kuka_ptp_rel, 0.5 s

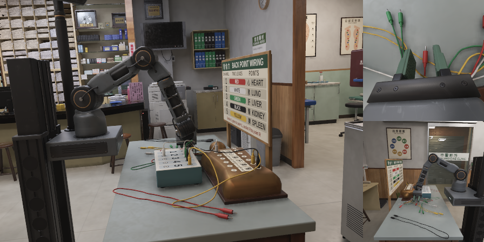R joints 13 54 105 71 58 25, 498 53 49, 11 79 -60, 99 -14 0, 37. Torso joints 546. Base. Camera 323 -1284 390, 11 98 -16, 99 -12 -6

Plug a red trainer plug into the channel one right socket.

PTP_REL {A1 0.63, A2 2.23, A3 3.01, A4 11.41, A5 -0.79, A6 -5.74}
GRIP(23.5)
